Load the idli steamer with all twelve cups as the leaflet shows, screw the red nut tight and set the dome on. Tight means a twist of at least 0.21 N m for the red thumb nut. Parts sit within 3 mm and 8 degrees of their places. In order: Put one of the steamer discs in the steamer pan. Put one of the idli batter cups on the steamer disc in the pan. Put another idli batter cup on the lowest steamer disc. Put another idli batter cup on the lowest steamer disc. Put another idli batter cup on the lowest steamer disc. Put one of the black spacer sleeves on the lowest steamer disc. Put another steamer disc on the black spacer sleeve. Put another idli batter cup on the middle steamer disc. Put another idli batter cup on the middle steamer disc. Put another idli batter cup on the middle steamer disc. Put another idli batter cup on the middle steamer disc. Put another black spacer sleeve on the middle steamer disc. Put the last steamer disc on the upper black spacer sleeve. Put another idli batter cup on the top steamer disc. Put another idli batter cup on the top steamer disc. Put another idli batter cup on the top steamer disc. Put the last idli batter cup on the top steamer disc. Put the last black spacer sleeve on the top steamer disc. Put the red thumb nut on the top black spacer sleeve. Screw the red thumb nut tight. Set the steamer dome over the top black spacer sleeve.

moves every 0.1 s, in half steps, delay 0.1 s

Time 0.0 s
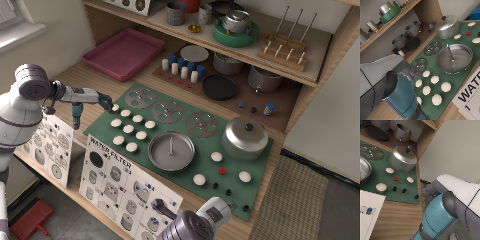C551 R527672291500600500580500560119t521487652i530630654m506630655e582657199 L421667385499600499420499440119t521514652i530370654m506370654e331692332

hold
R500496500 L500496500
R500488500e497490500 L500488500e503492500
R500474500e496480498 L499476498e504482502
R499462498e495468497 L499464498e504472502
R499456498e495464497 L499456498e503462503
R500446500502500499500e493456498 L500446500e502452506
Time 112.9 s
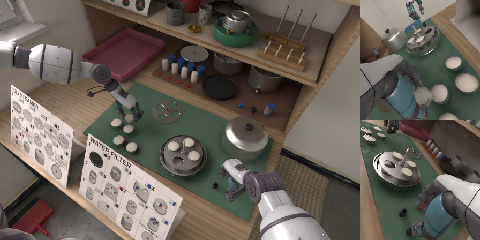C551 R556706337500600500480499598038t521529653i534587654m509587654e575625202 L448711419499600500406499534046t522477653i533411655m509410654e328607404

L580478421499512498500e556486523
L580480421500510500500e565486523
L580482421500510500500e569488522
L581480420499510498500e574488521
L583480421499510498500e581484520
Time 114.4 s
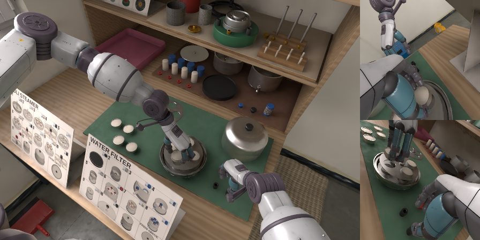C551 R556706337499600500480499598038t521529653i534587654m509587654e575625202 L505702363500600500418500557046t522477653i533411655m509410654e388600413

hold
hold
L501522504e507508499
L502540506e511518498
L501544504
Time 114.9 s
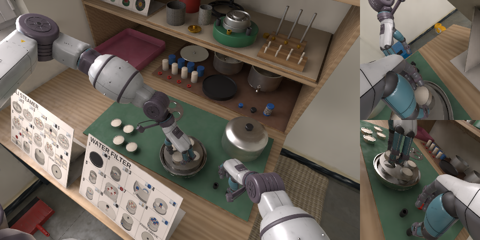C551 R556706337500600501480499598038t521529653i534587654m509587654e575625202 L505706364500600500418500557046t522477653i533411655m509410654e389601413

L500530503500500500500
L498520501
L498512501
hold
hold
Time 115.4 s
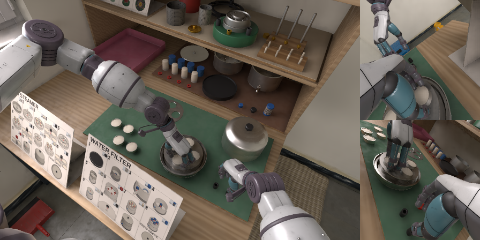C551 R556706337500600501480499598038t521529653i534587654m509587654e575625202 L505711364500600500418500557046t522477653i533411655m509410654e389605413

L500500500
hold
R498502501 Lt500489498i500506499m500506498
R491510505 L500502500t500496500i500502500m500502500
R482520510 Lt500501500i500499500m500499500
R473532518 L500502500
R467538523499500498500 Li500499500m500499500
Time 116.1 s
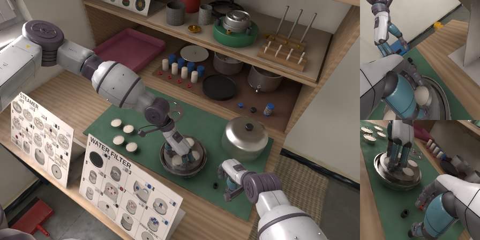C551 R554708338499600500480499598038t521529653i534587654m509587654e575627204 L505711364500600500418500557049t521478654i534410655m509409655e389605413

R469538522 Lt500501500i500499500m500499500
R476528515 L500498500t500503500i500497500m500497500
R487514509 L500482500t500507500i499491500m500492500
L501464502500498500500i500492500e496474501
L513448515497486500500t500503500e496462501
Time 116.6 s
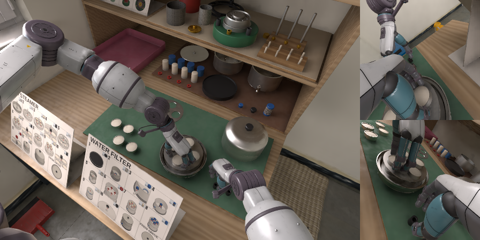C551 R548716342500600500480500598038t521529653i534587654m509587654e575632209 L505710364500600500418500557056t521481654i534406655m509405655e389605413

L527448532494474500500e500460500
L530470556493464501500t500499500
L524494574493462501500
L510510586493462498500
L495510589495462497500e473494502
